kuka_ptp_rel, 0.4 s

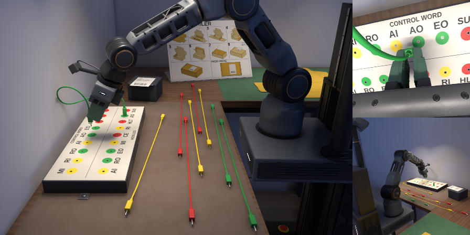R joints -20 33 84 -12 38 26, 628 177 105, 44 2 -90, 2 -100 -1, 11. Torso joints 437. Base. Camera 373 971 442, 4 -92 -40, -100 -4 0

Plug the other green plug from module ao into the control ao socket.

PTP_REL {A1 0.95, A2 1.72, A3 1.73, A4 -0.19, A5 -4.20, A6 -0.37}
GRIP(0.0)
